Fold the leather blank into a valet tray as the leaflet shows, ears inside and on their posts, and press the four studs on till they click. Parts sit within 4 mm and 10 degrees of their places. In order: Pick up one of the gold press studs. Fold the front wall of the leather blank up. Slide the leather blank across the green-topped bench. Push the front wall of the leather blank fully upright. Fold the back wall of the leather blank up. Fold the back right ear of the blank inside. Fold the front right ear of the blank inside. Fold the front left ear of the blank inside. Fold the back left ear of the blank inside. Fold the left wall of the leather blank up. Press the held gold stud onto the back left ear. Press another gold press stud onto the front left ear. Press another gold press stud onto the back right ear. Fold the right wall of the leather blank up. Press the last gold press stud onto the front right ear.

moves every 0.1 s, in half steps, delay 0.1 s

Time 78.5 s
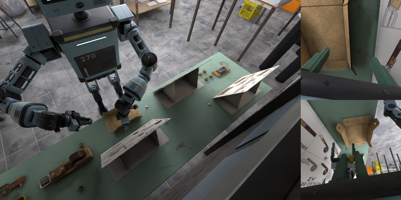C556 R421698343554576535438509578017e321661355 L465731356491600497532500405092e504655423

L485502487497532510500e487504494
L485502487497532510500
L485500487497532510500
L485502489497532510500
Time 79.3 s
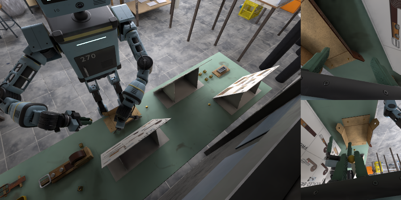C556 R421698343554576535438509578017e321661355 L458732351476597501485497401092e497659420

hold
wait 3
L501500498
hold
L500498500
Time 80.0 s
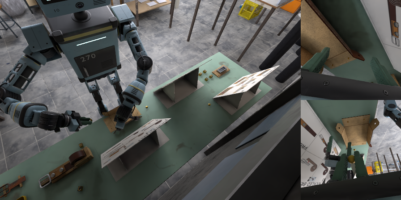C556 R421698343554576535438509578017e321661355 L458732350475597501484497401092e497660420

hold
hold
L499526504500500500503
L497552510499498502500
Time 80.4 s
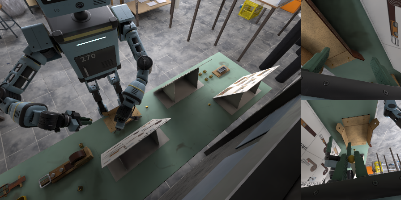C556 R421698343554576535438509578017e321661355 L458731350475597501484497401092e497660420

L496562513501498504500
L499556510e490526505
L498542506499500502500e489518503
L499528502
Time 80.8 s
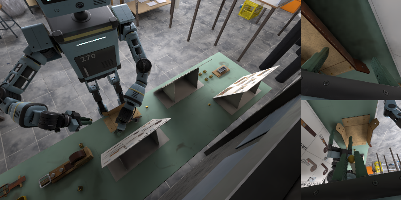C556 R421698343554576535438509578017e321661355 L458743352473596502485497401095e495666421

L500516500
L499516502498502499497
L492516504496516501500
L486514506493532502500
